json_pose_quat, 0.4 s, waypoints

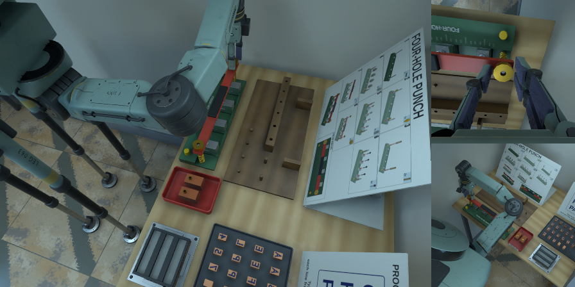R 625 281 111, 1 0 -100, 3 100 0, 37. Base. Camera 729 -376 687, -15 50 -85, 98 18 -7
{"arm": {"position": [0.625, 0.281, 0.111], "rotation": [0.003, 0.015, 1.000, 0.000], "gripper": 0.037}, "base": [0.000, 0.000, 0.000]}

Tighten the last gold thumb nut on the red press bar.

{"arm": {"position": [0.625, 0.282, 0.110], "rotation": [0.001, -0.412, 0.911, 0.001]}}
